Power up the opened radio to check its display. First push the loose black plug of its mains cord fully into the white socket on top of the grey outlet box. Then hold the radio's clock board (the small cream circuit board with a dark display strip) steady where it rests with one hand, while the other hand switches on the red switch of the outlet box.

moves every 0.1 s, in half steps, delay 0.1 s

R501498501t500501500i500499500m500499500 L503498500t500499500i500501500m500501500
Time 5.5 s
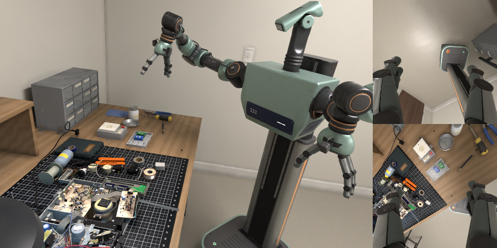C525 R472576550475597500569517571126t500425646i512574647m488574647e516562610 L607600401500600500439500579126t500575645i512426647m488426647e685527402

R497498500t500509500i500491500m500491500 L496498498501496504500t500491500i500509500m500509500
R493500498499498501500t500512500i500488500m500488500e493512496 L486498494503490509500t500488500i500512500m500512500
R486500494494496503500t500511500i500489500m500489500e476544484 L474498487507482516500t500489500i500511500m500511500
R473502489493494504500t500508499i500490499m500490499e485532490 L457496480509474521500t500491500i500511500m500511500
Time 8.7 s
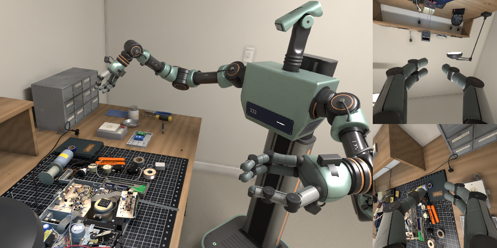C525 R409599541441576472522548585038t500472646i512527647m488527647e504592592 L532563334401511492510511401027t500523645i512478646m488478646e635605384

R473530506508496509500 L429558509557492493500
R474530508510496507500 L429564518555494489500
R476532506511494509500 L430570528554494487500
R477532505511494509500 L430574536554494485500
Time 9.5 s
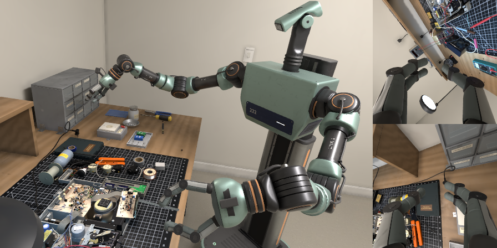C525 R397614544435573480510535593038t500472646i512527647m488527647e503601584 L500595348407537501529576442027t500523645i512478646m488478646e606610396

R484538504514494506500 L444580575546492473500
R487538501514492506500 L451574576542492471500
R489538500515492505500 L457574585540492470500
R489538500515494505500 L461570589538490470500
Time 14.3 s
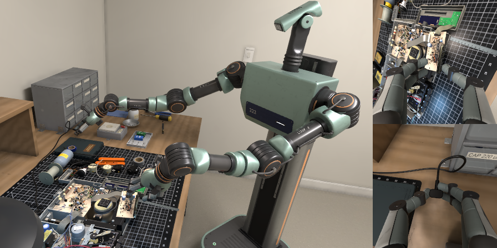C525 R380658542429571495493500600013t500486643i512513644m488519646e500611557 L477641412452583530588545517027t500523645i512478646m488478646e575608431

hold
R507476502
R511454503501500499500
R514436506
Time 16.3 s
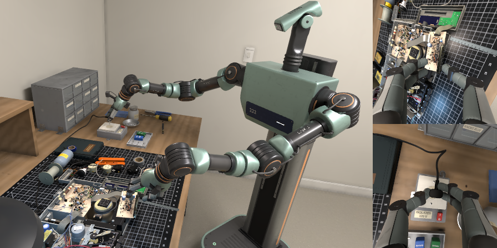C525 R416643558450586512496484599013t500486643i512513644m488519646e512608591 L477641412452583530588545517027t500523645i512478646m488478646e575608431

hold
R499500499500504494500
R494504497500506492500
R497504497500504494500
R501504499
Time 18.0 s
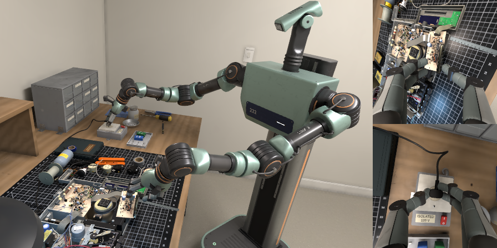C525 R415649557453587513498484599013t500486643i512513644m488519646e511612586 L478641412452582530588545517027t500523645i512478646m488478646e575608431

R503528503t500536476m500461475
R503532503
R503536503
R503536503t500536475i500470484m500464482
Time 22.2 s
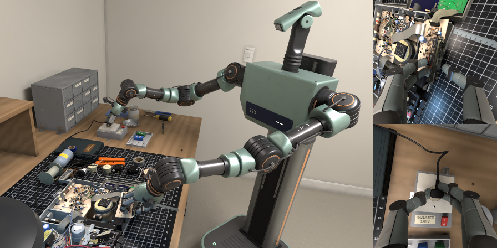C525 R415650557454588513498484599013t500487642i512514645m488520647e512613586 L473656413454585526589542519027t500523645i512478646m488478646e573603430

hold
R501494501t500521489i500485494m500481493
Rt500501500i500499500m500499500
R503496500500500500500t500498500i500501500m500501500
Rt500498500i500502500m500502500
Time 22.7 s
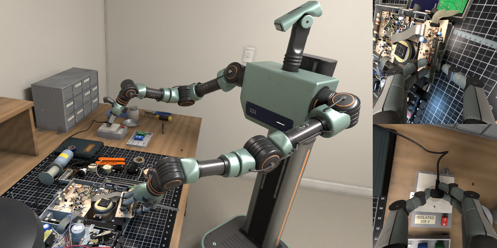C525 R415650557454588513498484599014t500486643i512515645m488520647e512613586 L473656413454585526589542519027t500523645i512478646m488478646e573603430

Rt500497500i500503500m500503500
R503496500t500492501i500509500m500506499
R503486500t500489502i500511501
R503474500t500490502i500508501
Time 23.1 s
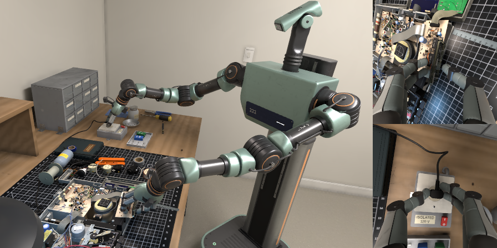C525 R415650557454588513498484599022t500482643i512519645m488524647e511613585 L473656413454585526589542519027t500523645i512478646m488478646e573603430

R501466499m500501500
R500466497499502501500t500498501
R500472494491510503500
R499480493486516505500i500501500
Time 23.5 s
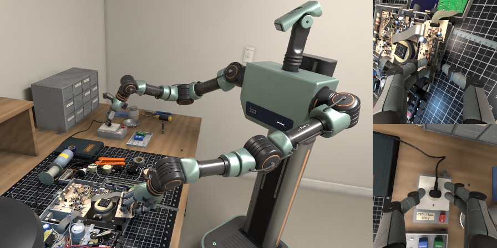C525 R414644557454588513500486599037t500472645i512526646m488527646e510610586 L473656413454585526589542519027t500523645i512478646m488478646e573603430

R496486490484520507500
R495492489483522505500
R495494489483522505500
R496494490483520505500
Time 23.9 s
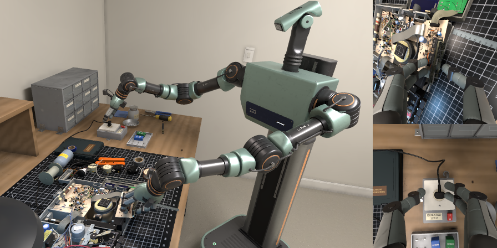C525 R413641555452587509514497599038t500472645i512527646m488527646e509610585 L473656413454585526589542519027t500523645i512478646m488478646e573603430

R497494491486518505500
R499494493490514504500
R502500496494506503500
R501504499499502501500
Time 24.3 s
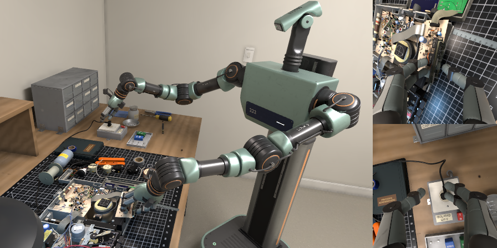C525 R411641552451587507527508596038t500472645i512527646m488527646e509610584 L473656413454585526589542519027t500523645i512478646m488478646e573603430

R503504500
hold
hold
hold
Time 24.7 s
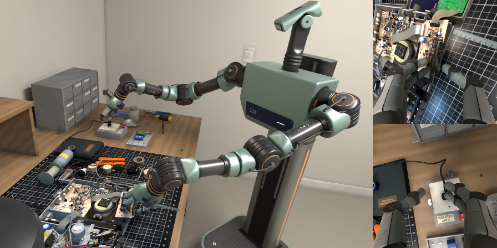C525 R411642552450587507528509596038t500472645i512527646m488527646e509611584 L473656413454585526589542519027t500523645i512478646m488478646e573603430

R504502502
R506508500
R504514499
R504520499499500499500
R503526497m500502501
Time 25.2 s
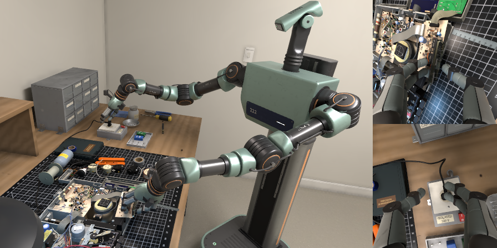C525 R411643553450586507527508596037t500472645i512527646m488526645e509611584 L473656413454585526589542519027t500523645i512478646m488478646e573603430

R503534497m500503502
R503540497
R504546496m500504504
R504546496m500505504
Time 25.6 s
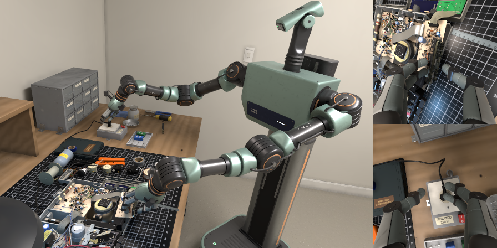C525 R411644553449586508527507596036t500472645i512527646m488524644e510612584 L474656413454585527589542519027t500523645i512478646m488478646e573603430

R504548496m500506505
R503552494m500506506
R503554494m500507506
Rm500508507
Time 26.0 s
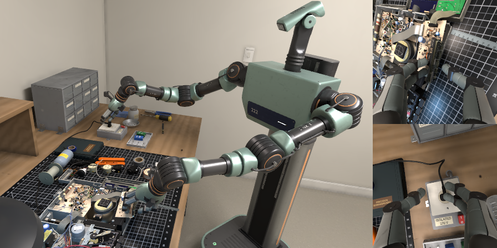C525 R411644553449585509527506596036t500472645i512527646m488524643e510613583 L474655413454585527588542519027t500523645i512478646m488478646e573602430

Rm500509507
Rm500510508
Rm500511508
R503554494m500511508 Lt500496500i500504500m500504500
R503544494m500512507 Lt500495500i500505500m500505500
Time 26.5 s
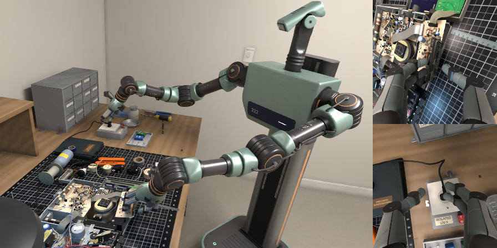C525 R412644553449585509527506596036t500472645i512527646m488525646e510613582 L474655413454585527588542519026t500522645i512479646m488479646e573602430

R502532496
R500522497m500512505 Lt500495500i500505500m500505500
R501510499m500512504 Lt500495500i500505500m500505500
R503498500 Lt500500501i500505500
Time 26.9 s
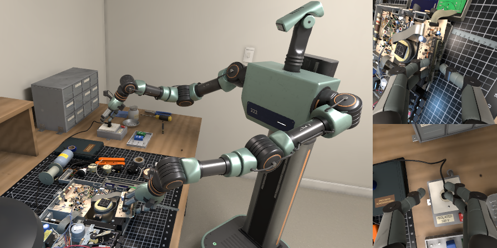C525 R412643552450586508527507596038t500472645i512527646m488528649e509612583 L473655413454585526589542519016t500517646i512484647m488484647e573602430

R507490504 L501500501t500501500i500499500m500505500
R524490513497510506500m500508501 Li500499500m500506500
R539494518500516511500m500501498 Lt500499499m500506500
R548502518501518510500m500493496 Lm500506499
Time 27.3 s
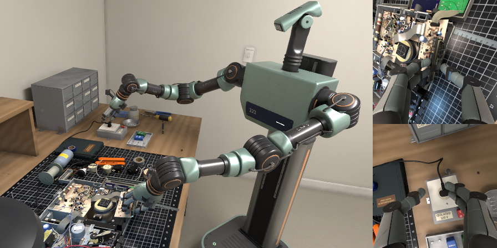C525 R414642554449585509532509594042t500472645i512527646m488536651e510610587 L472655413454585526589542519017t500520646i512484647m488486647e573603430

R548512516500520508500m500491496 L507504502m500507499
R539518512501516507500 Lm500508499
R528518509501512504500
R520514509501508504500 Lm500509499
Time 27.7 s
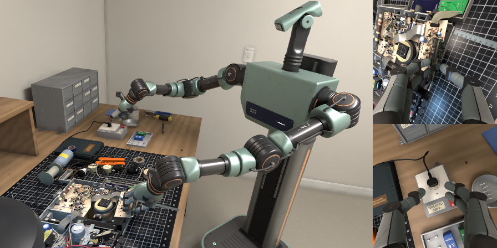C525 R423645557445582517543510590038t500472645i512527646m488528647e516607597 L473655413453585526588543519016t500519646i512484647m488488648e573603430

R514510506500506503500 Lt500495499i500504499m500506497
R510504502 Lt500493497i500505498m500507496
Lt500493498
Li500503499m500508497
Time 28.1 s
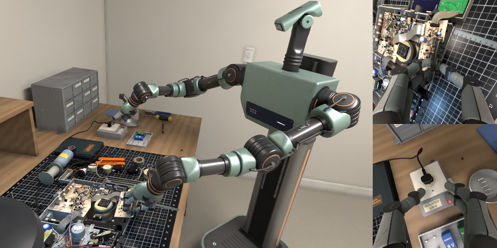C525 R426647558444581519546511588038t500472645i512527646m488527647e518606600 L473655413453585526588543519012t500517645i512487646m488489647e573603430

hold
Lm500507498
hold
R500500500
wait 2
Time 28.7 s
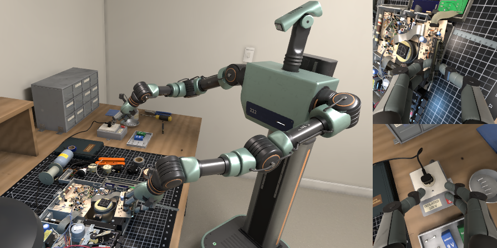C525 R425647558445581519546511588038t500472645i512527646m488527647e518606599 L473655413453585526588543519010t500517645i512489645m488489647e573603430

hold
R503504500
R503510500503500500500
R501514499
R501512499
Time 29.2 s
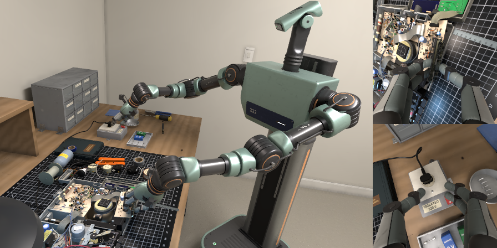C525 R425648558445581520546510588038t500472645i512527646m488527647e518608599 L473655413453585526588543519010t500517645i512489645m488489647e573603430

R503512500
R506514500
R504508499m500501500
R504494499
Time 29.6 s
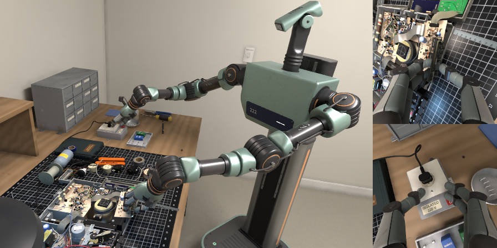C525 R425651558444580520546509588037t500472645i512527646m488525646e519610597 L473655413453585526588543519010t500516645i512489645m488489647e573603430

R504480499m500502500 L504506502
R503466500
R503474500
hold
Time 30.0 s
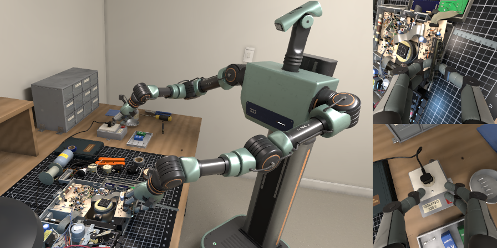C525 R425646558445581520546510588038t500472645i512527646m488527646e517607599 L473655413453585526588543519010t500516645i512489645m488489647e573603430

hold
hold
R506478497t500491500i500509500m500508500 L504504502t500497498i500498500m500504498
R510456496t500483500i500517500m500517500 Lt500505500i500490502m500494500
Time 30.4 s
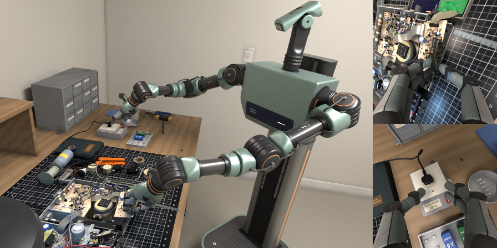C525 R426646558445581520546510588038t500472645i512527646m488527646e517606599 L473655413453585526588543519010t500516645i512489645m488489647e573603430

R517440492t500482500i500517500m500517500 L504502502t500514500i500481502m500482500
R524430488 L507496502t500517500i500480501m500478500
R526436489 L510476499m500481500
R523448492 L514456495t500507500m500490499
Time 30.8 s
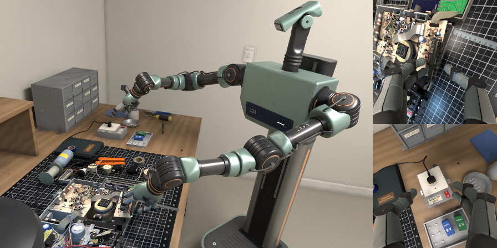C525 R429631556445581520546510588073t500454646i512544646m488544646e514595603 L473653413454585526589542519044t500532645i512470647m488471647e573604431

R520460495 L520438492m500496500
R514472498 L526428489
R507486499 L526432487
R504494499 L523444487
